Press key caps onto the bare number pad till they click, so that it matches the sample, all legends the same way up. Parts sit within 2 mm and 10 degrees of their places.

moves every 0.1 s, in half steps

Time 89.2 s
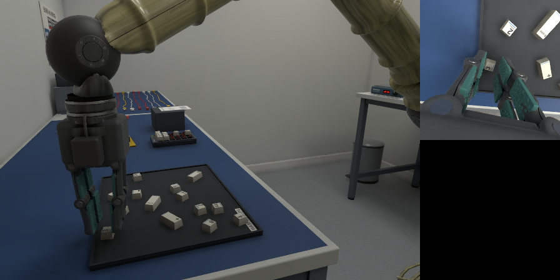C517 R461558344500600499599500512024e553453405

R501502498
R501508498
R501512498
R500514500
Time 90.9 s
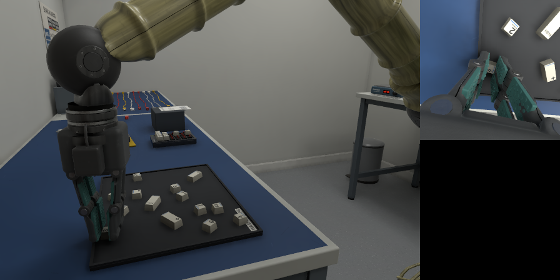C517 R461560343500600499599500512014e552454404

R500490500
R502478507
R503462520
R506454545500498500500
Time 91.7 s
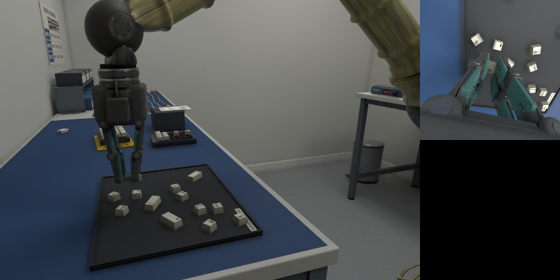C517 R464549371500600499599501515014e559443422

R514498634501494498500e522474592
R514500634503496499500e521480590
R514500634503496499500e523482589
R515498632500494500500e526486587
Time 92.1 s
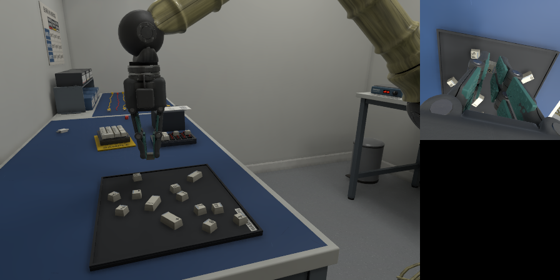C517 R467549397500600499598500519014e564438443

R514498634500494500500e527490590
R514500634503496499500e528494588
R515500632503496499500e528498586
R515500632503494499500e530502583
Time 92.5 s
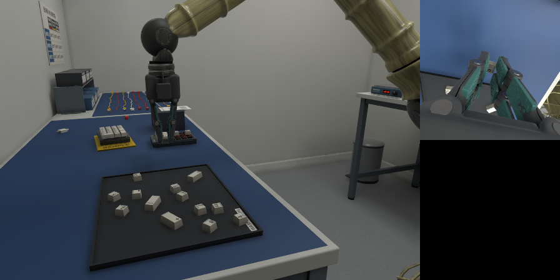C517 R471549430500600499597500524014e571436463

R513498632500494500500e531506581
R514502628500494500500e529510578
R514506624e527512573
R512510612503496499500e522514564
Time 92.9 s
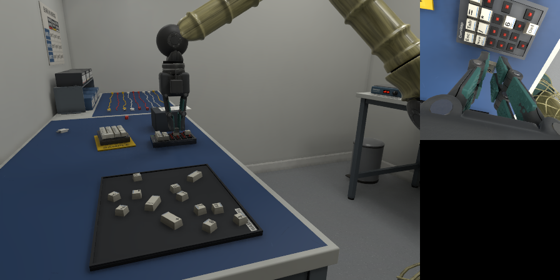C517 R474550458500600498596501527013e579438481

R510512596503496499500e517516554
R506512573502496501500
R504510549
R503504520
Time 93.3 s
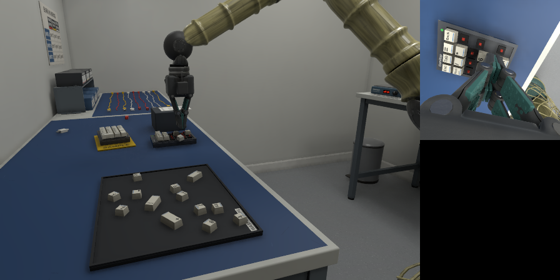C517 R476552472500600499596501530000e582441491

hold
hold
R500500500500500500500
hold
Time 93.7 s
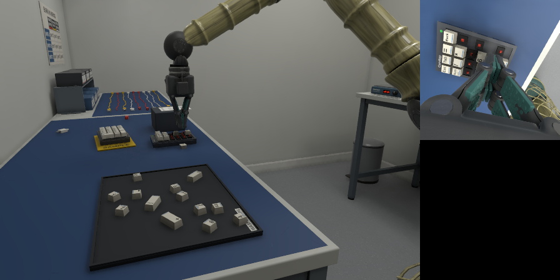C517 R476552473500600499596501530000e582441491

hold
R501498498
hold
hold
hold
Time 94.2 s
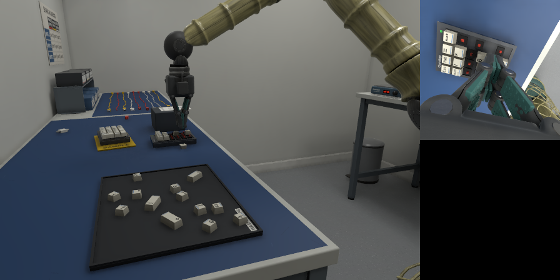C517 R476552473500600499596501530000e582441492

R501498492500498500532
R504498480500496500500
R510498457500492500500
R515500435500488500500
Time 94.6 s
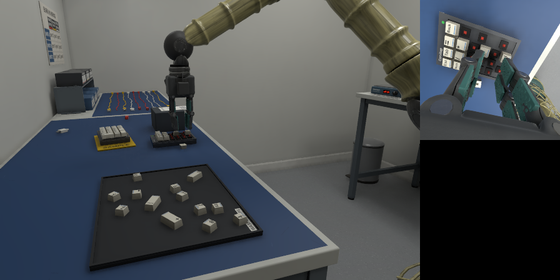C517 R477552468500600499594501533032e582440490

R516508427500488500500e494490476
R515516429500488500500e489496479
R514520443500488500500e488498480
R510518459500492500500e491500486
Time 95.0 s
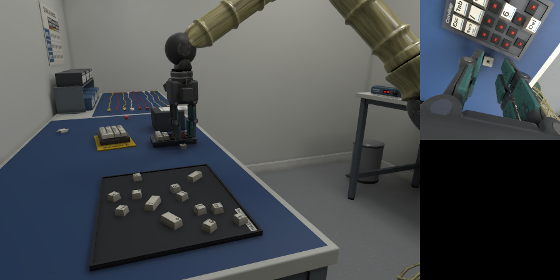C517 R480555453500600499591500542032e580438484

R506512474500496500500
R503506488
hold
R501500498
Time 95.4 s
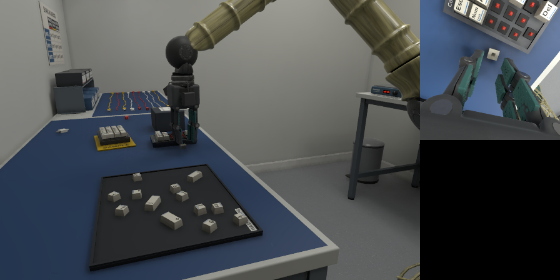C517 R481557450500600500590500543032e579438482

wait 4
R501500498
hold
hold
R501498498
hold
hold
R500504500
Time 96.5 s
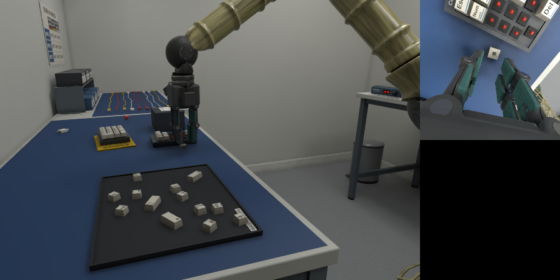C517 R481557449500600499590500543032e579438482

R500510500
R500520500
R500528500500498500500
R500524500
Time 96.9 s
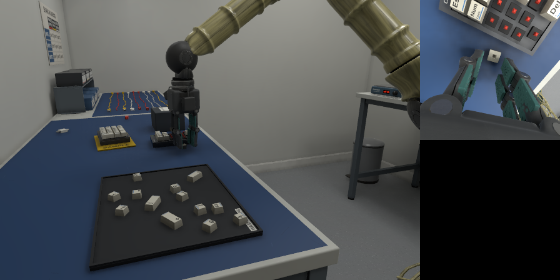C517 R480560449500600499590500543032e577440482

R501512498
R503504499
hold
R500500500
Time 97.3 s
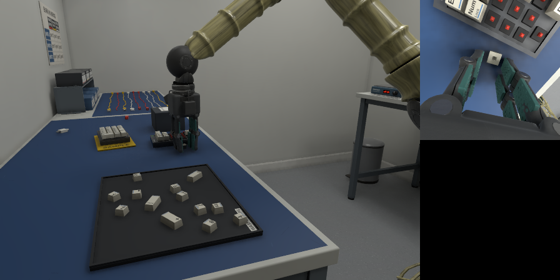C517 R481563449500600499590501544032e576440482

hold
R501498498500500500468
hold
R500500500
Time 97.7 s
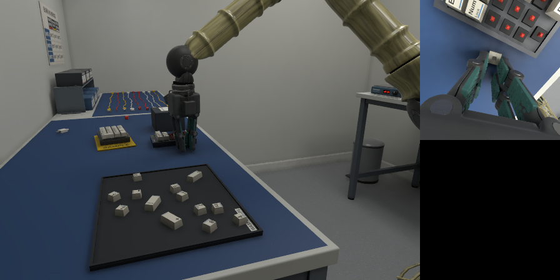C517 R481563449500600499590501544017e577440482

R500500500
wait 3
R500496500
R501490498500502500500
R505480493500508500500
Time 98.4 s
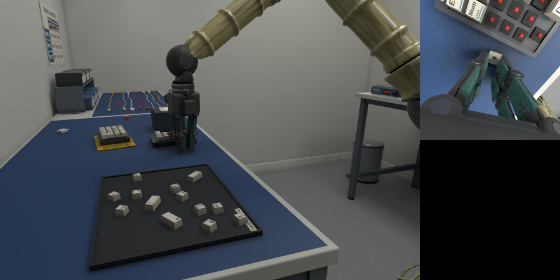C517 R481562449500600499590501543017e577440482

R510474487500518500500e513484488
R518478475500536500500e514474469
R525488465500554500500e515466446
R529494458500562500500
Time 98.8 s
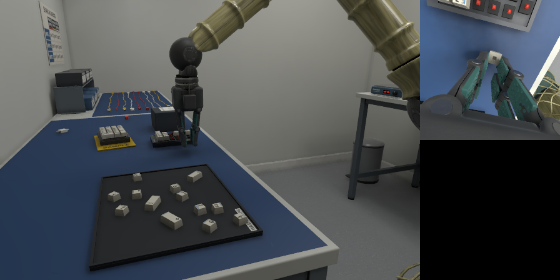C517 R484558444500600499598501518017e580434475

R531496454500564500500
R529498460500560500500
R525500465498552499500e513476440
R519502473498540499500e509486461
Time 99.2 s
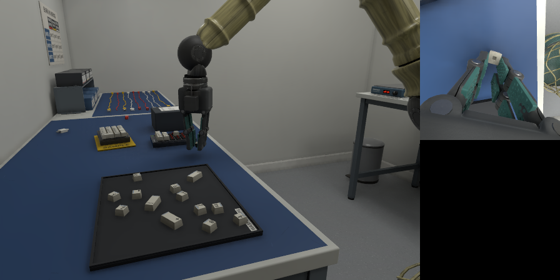C517 R490558435499600499596500473017e583427458

R513500484500526500500
R506500490500514500500
R504500495500506500500
R503500499498502499500
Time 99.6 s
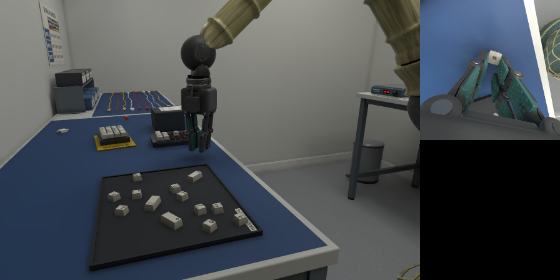C517 R492558433499600499592500460017e584425454

R502498501495500502500
R501496503487500506500
R502496505477500508500
R503494510469500514500
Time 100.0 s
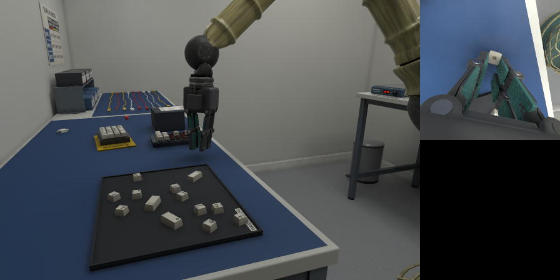C517 R493558433497600492592500460017e587426463

R505494510461500517500
R506494511457500517500e537544652
R506498513454500518500e538554648
R506502513451500520500e538568644
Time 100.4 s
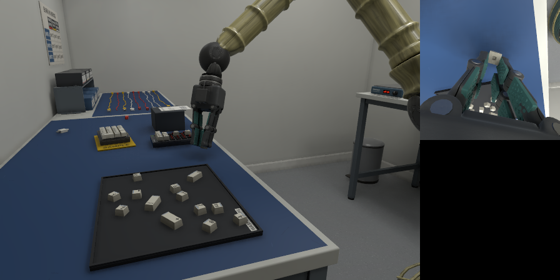C517 R493556435484592464591500460017e595434494

R506502513453500520500e537582641
R506504513456500519500e536596639
R506508511457498517500e532610633
R506510511457498517500e531620624
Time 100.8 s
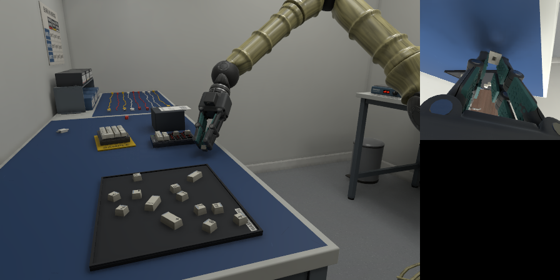C517 R495557438471568433592500460017e603454523

R506512513459500518500e531630613
R506512511461500517500e531636602
R505510509469500514500e527630584
R502508505477500508500
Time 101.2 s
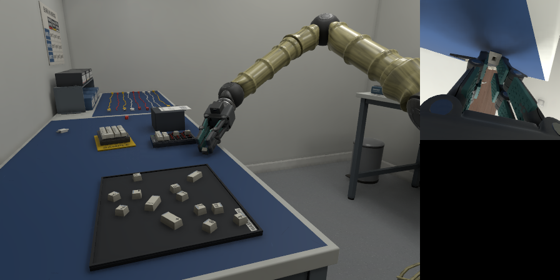C517 R496559441464542417592500460017e610483545

R501506503488500504500
R500506500497500501500
hold
hold
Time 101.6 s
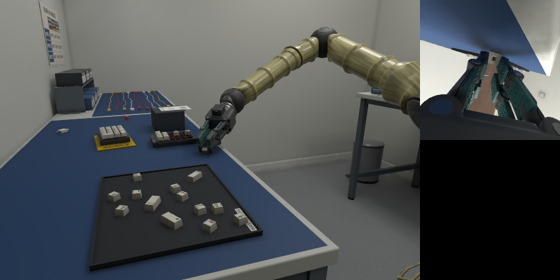C517 R496559442462536414592500460017e612491549

R501506498503500499515
hold
hold
hold
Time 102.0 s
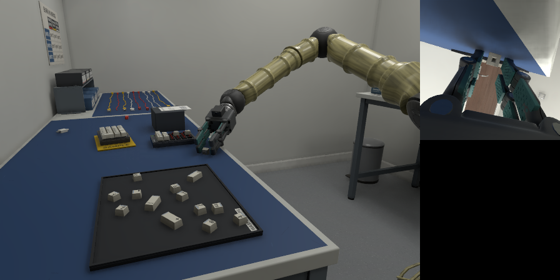C517 R496560442463536415592500460032e611491549

R499498497500500500500
hold
R500498500
R500496500
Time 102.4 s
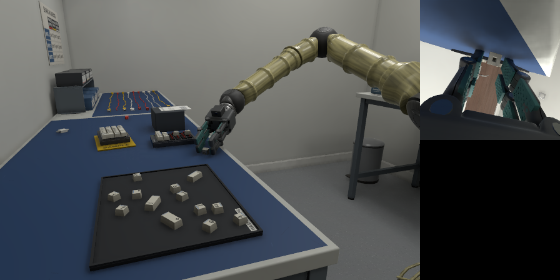C517 R496560442463536415592500460032e611491549

R501490498
R501482498
R501474498503500499500
R501470498504500500500
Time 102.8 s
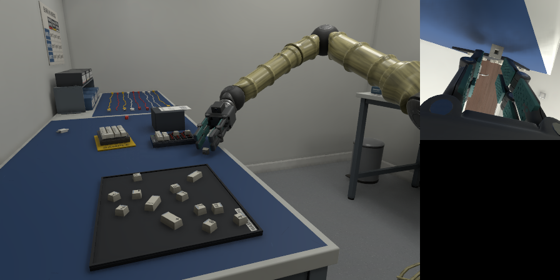C517 R496557442463536415592500460032e612487548

R498470493510500495500
R497472490523500490500e490400444
R494474487536500486500e483376422
R496482483541500482500e476372402
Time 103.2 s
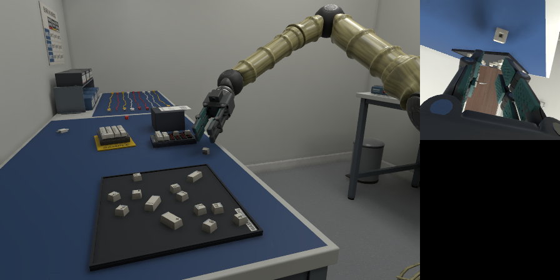C517 R496551441465549420592500460032e611469537

R495492485544500481500e469374387
R492498486546500482500e467382377
R493500484549500480500e461394371
R494502483549500479500e458410365
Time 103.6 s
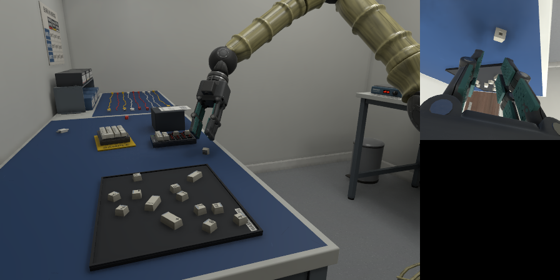C517 R494550437476580445592500460032e603443512

R494504483552500477500e453424361
R494508483556500477500e447440355
R493510484556500477500e446454358
R495508485547500480500e451466367
